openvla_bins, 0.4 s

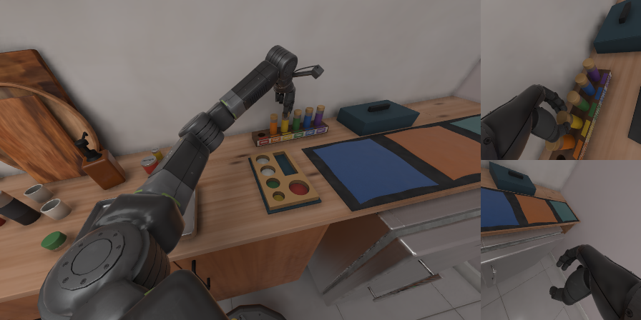R 536 118 88, 9 75 66, 74 -49 46, 42, tips 15 18 124, 23 75 126, 7 75 125, -10 40 66, -22 39 60. L 188 -194 650, 9 75 66, -40 63 -67, 21, tips 16 -27 124, 24 -62 125, 7 -64 125, -10 -43 56, -22 -42 51. Base. Head 43 36. Camera 416, -9 -75 -65

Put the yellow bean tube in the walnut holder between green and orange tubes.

128 128 128 128 128 128 111 128 128 128 128 128 128 128 128 128 128 128 128 128 128 128 128 128 129 128 128 128 33 128 137 130 128 124 129 128 123 130 128 128 128 128 128 128 128 128 128 128 128
